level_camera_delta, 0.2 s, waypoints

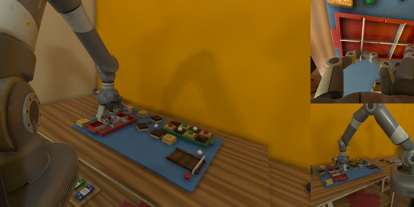R -202 373 782, 2 100 5, 54 -6 84, 2, tips 0 -16 174, 30 119 162, 0 9 176, -30 116 164. Base. Camera 437, 3 32 95, 100 -9 0

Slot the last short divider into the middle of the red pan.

R540489478500486500507t500499501i500506495m500506502r500509493 B500500500
